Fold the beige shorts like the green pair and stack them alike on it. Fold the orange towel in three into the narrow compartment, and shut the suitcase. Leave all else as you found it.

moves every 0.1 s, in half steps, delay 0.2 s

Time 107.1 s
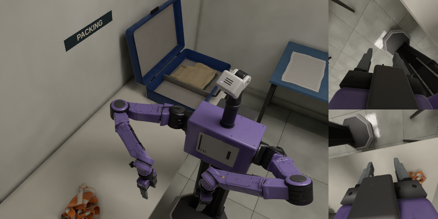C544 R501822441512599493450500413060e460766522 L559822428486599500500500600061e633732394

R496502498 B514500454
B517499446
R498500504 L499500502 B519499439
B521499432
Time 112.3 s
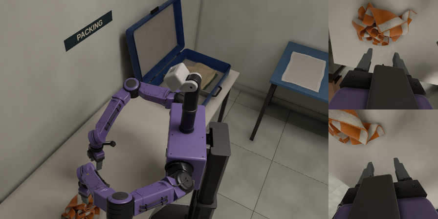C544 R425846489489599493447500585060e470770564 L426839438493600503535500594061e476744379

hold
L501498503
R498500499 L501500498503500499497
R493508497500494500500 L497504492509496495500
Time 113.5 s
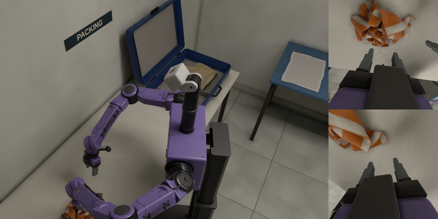C544 R420853486489599489435501576057e470776560 L423841432502597525525476594055e481754369

R484526492498480504497 L494506480527492489500
R483524494496480503500e502528492 L490510489528484493500
R485524491497480501500e500530485 L487514499528474497496
R484524492497480501500 L483518508526468501500
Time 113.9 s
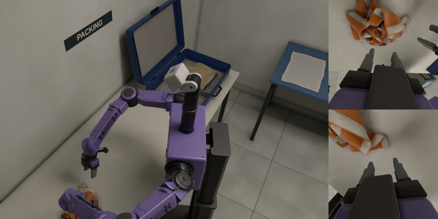C544 R417857485488599487427500568054e469780558 L422842428507591540518459589051e484759365

R484524492499480502500 L482520509528466502500
R484524492499480502500 L482518509528466502500
R485526491499480502497 L481518509528466502496
R484524492496480503500 L481518507527464504500
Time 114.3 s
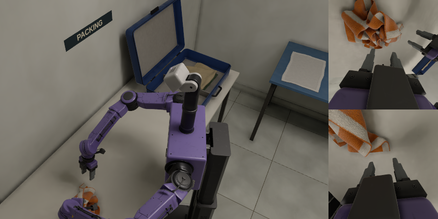C544 R415861483490598485419501559054e470784555 L420845429499584555502445584047e487764362

R484526492496480503500 L481518507527466504500
R484524492496480503500 L481518507527466504500
R484524492499480502500 L481516507526468501500
R489516495 L488512503517476501500
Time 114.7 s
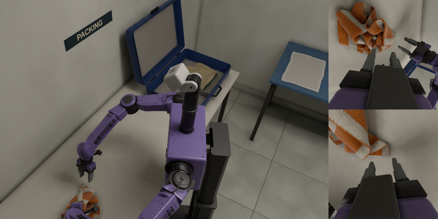C544 R412866482491598482412500548051e470788552 L416848431485574566487432572043e490769359

L493504501509486500497
hold
hold
L502500501
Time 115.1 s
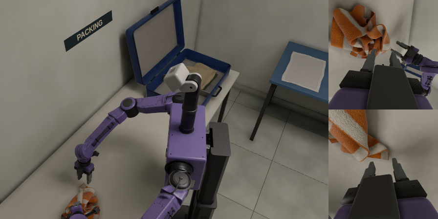C544 R410868481492598481409500542051e470789549 L414850431476567570478426563040e491771358

hold
hold
R500510500501506498500 L497506505
R500520500504512497500 L496512514
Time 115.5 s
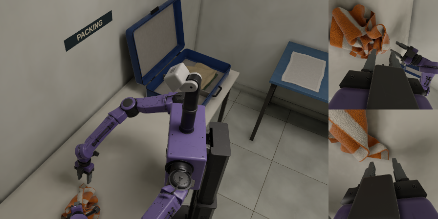C544 R410868481491598481409500542051e470789549 L414850431476567570478426563040e491771358

R502528501506518496500 L493516519
R500530500508520497500e502516472 L492518521499502502500
R499530502509522495500 L493518519
R501530498507522494500 L494518517
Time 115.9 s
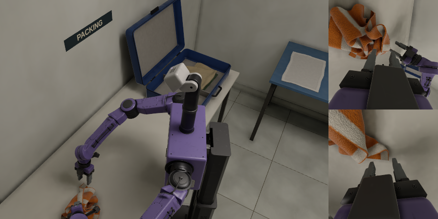C544 R410872481492598484412501548051e470790546 L413852434476567570478426563040e489772360

R502530501509522495500 L494518517
R502528501506520496500 L494518517
R497520496505514498500 L493518519
R491510491 L493516519
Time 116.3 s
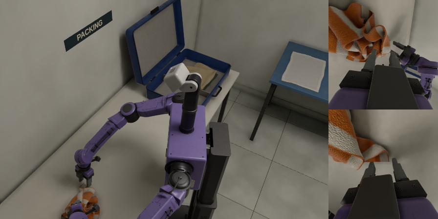C544 R410877481493599490419501559051e471793540 L412855437476567570479426564040e486773362

R490504484 L493518519
R490502484 L493518519
R493506488 L494518517
R496510494 L493518519
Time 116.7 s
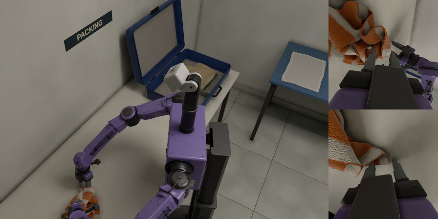C544 R409879480493599492422500563051e471794536 L411858440476567570479426564040e484775364

R498514499 L494518517
R500514500 L494516517
R500512500 L497512512
hold
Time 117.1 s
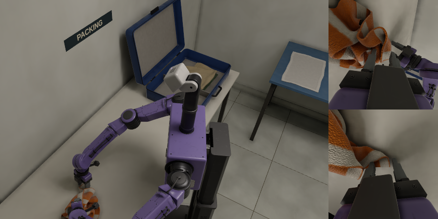C544 R408880478494599492422500563051e472795532 L410861443476567570479426564040e481777367

hold
hold
L497500501
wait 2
L496500500
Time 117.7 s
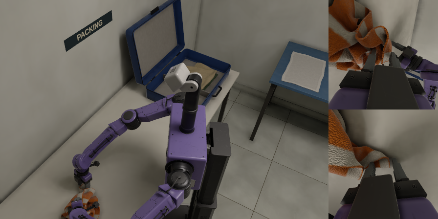C544 R408881478494599491422501563051e472795532 L410862444476567570479426564040e480778368

hold
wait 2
L498502499
R499508502502500501491 L498502499500500500494
hold
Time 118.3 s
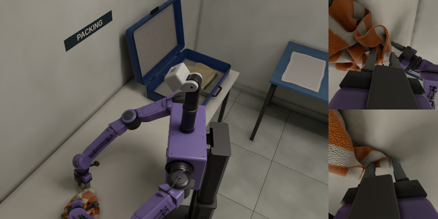C544 R408881478494599491422501563051e472795532 L410862444476567570479426564040e480778368

R499508502502500501485 L498500499500500500493
L498498499
R498508504502500501490 L497498501500500500494
L497498501
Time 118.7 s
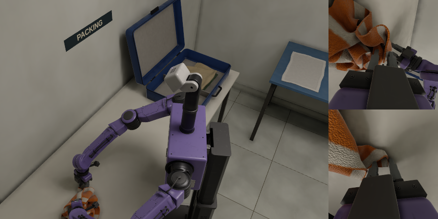C544 R408881478494599491422501563034e472795532 L410862444476567570479426564027e480778368

R498508504502500501493 L499498502500500500493e504506497
hold
R500508504503500499491 L500498500500500500495
hold
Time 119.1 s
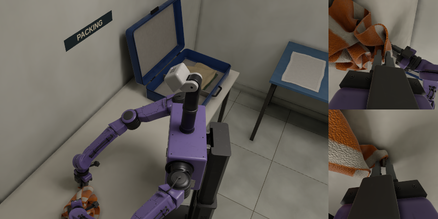C544 R408881478493599491422501563018e472795532 L409862444476567570479426563014e480777368

R501510503503500499495 L498498499500500500495
R501510503502500501495 L498498499
hold
hold
